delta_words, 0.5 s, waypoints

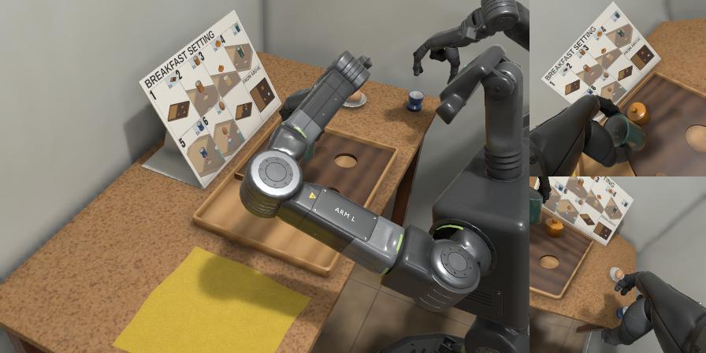R 417 728 1212, -1 100 0, -77 0 64, 71, tips 15 4 124, 24 89 125, 6 89 125, -10 40 66, -21 39 59. L 88 775 1049, 0 100 0, 77 0 -64, 51, tips 16 -14 124, 24 -79 125, 6 -81 125, -10 -43 56, -22 -42 51. Base. Camera 1732, 0 66 75, 100 0 0

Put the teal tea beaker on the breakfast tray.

R close 1t500501500i500500500m500500500r500500500l500500499 L right 102 down 9 away 52 tipaway 0 close 15t501482497i499510499m500510498r500500500l501501501
